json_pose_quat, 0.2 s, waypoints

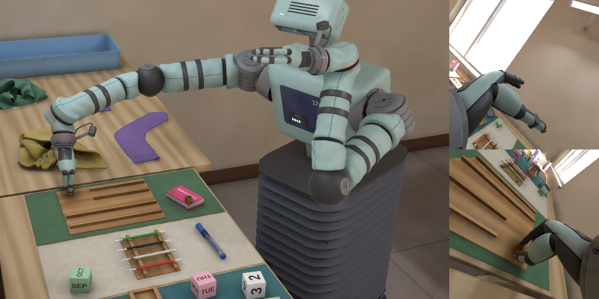R 698 -348 18, 0 -1 -100, 59 81 0, 6, tips 13 26 104, 13 52 105, 6 36 60. L 458 76 449, 52 -85 -1, -84 -51 -20, 81, tips 13 10 103, 18 -89 104, 3 -89 105. Base. Camera 1491 948 868, -66 -61 -44, -70 72 4
{"right": {"position": [0.698, -0.348, 0.018], "rotation": [0.002, 0.308, 0.951, -0.002], "gripper": 0.006, "thumb": [0.013, 0.026, 0.104], "index": [0.013, 0.052, 0.105], "middle": [0.006, 0.036, 0.060]}, "left": {"position": [0.458, 0.076, 0.449], "rotation": [0.281, 0.583, -0.406, 0.646], "gripper": 0.081, "thumb": [0.013, 0.010, 0.103], "index": [0.018, -0.089, 0.104], "middle": [0.003, -0.089, 0.105]}, "base": [0.000, 0.000, 0.000]}

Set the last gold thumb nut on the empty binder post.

{"right": {"position": [0.697, -0.348, 0.030], "gripper": 0.000, "thumb": [0.014, 0.035, 0.101], "index": [0.015, 0.042, 0.102], "middle": [0.006, 0.036, 0.057]}, "left": {"rotation": [0.281, 0.582, -0.406, 0.646]}}
